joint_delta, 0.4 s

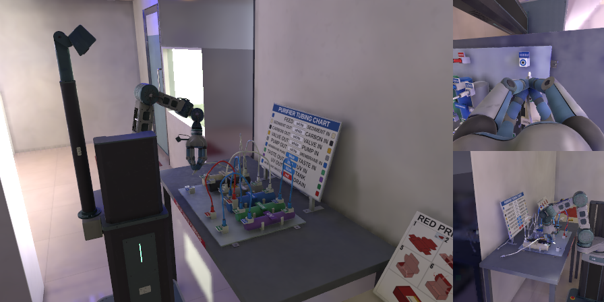R joints 35 44 5 120 36 64 -65, 131 -355 125, -30 18 -94, 65 -68 -33, 3, tips 0 -8 159, 11 0 160, 0 14 157, -13 0 158. Torso joints 573. Base. Camera -1373 119 728, 87 -37 -32, -40 -92 -2

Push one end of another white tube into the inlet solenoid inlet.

R496499495503509492500497t500509496i487500493m500493497r509500496 B489500500
